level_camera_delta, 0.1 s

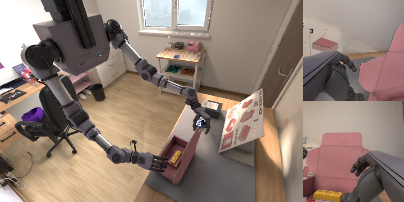R -1 754 410, 83 54 15, 52 -64 -57, 52, tips 16 14 125, 24 81 125, 5 81 125, -14 81 122, -35 82 110. L 238 711 559, -27 73 -63, -84 15 53, 35, tips 15 -12 124, 24 -81 125, 5 -44 74, -11 -40 66, -27 -38 59. Base. Camera 865, -5 63 77, 100 8 0

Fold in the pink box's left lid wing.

R498509500500500500503t499497500i500500500r500500500l500500500 L494502495500500500499t500500500i500501500m500500500r500500499l500500500 B500500500
